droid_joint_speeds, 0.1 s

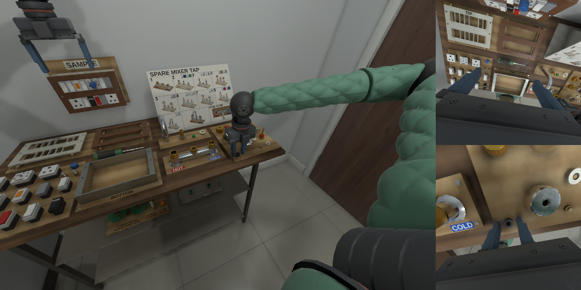R joints 119 66 -122 133 94 -79 62, 562 -306 864, 0 0 -100, 1 -100 0, 34. L joints 122 36 -104 86 -65 97 -132, 827 185 1176, 0 0 -100, 0 -100 0, 110. Torso joints 523. Base. Head -23 38. Camera 141 -36 1294, 72 -31 -62, -39 -92 0

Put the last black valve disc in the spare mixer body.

[0.00, 0.01, 0.00, 0.00, 0.01, -0.01, -0.01, 0.85, 0.00, 0.00, 0.00, 0.00, 0.00, 0.00, 0.00, 0.00, 0.000, 0.000, 0.000, 0.00, 0.00, 0.00]
